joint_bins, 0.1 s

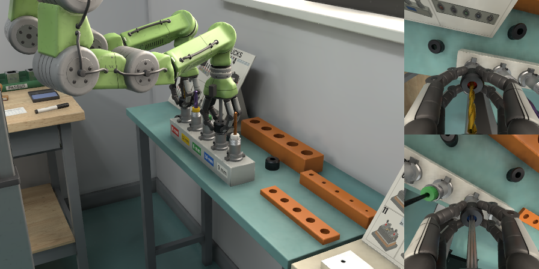R joints -20 -9 74 35 137 124 -144, 507 -45 131, 1 0 -100, 51 -86 0, 17, tips 19 -15 146, 18 17 146, -18 18 145, -18 -18 146. L joints 0 -15 75 42 46 -128 144, 509 202 130, 0 0 -100, 16 -99 0, 12, tips 20 13 144, 18 -14 145, -18 -18 145, -18 19 146. Torso joints 840. Base. Camera -125 -1180 655, 41 82 -39, 89 -45 -1

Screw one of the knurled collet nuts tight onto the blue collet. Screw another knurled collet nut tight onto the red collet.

128 129 122 136 125 132 169 4 128 128 128 128 128 128 128 128 128 128 128 128 128 129 124 133 131 125 88 0 128 128 128 128 128 128 128 128 128 128 128 128 128 128 128 128
